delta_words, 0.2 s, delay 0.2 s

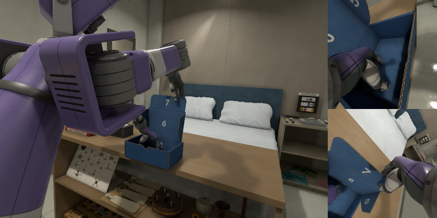R 74 98 977, 14 95 -27, 46 18 87, 15, tips 15 32 124, 21 62 125, 4 62 125, -13 63 121. L -64 369 909, -15 99 -4, -95 -16 -26, 60, tips 15 -9 124, 21 -84 125, 4 -85 125, -12 -85 122. Base. Camera 1192, 1 15 99, 100 -6 0

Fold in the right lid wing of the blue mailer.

R left 3 down 34 near 7 tipaway 15 tipright 2 close 1t500500500i500500500m500501500r500501500 L left 8 down 14 near 2 tipnear 1 tipleft 3 open 1t500500500i501497501m499501501 B500500500
